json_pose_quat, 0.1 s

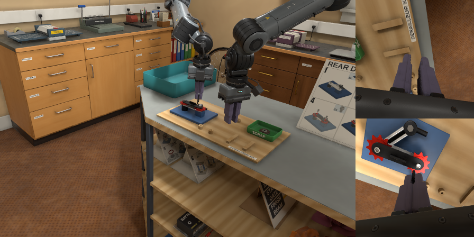R 394 40 980, 0 0 -100, -54 84 0, 4. L 480 240 981, 0 0 -100, 91 -42 0, 16. Base. Camera 1254 641 1409, -69 -56 -46, -65 76 4
{"right": {"position": [0.394, 0.040, 0.980], "rotation": [0.001, -0.280, 0.960, 0.000], "gripper": 0.004}, "left": {"position": [0.480, 0.240, 0.981], "rotation": [0.001, 0.844, 0.537, -0.001], "gripper": 0.016}, "base": [0.000, 0.000, 0.000]}

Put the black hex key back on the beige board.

{"right": {"position": [0.401, 0.030, 0.981], "rotation": [0.001, -0.109, 0.994, 0.000], "gripper": 0.000}}
